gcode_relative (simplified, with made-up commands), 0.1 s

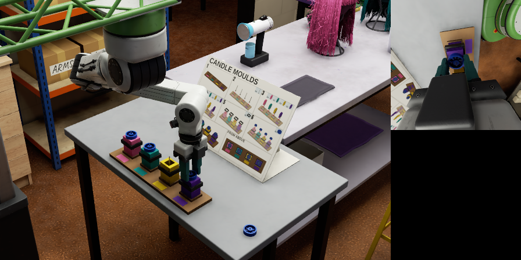R 527 34 958, 0 0 -100, -100 -5 0, 38. Base. Camera -326 -933 1944, 56 62 -54, 74 -67 0

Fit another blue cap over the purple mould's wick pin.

G91 G1 X0.0 Y0.0 Z0.0 A0.0 B0.0 C0.0 S52.8
